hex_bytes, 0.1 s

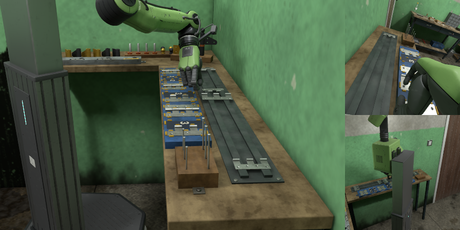R 83 345 1079, 23 97 -6, -25 0 -97, 15, tips 17 26 106, 17 69 108, 6 43 74, -10 40 66. Base. Camera 406, 0 37 93, 100 0 0

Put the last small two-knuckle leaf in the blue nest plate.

800800800800800800D728008008008008008008008008008008008007FA8008AF
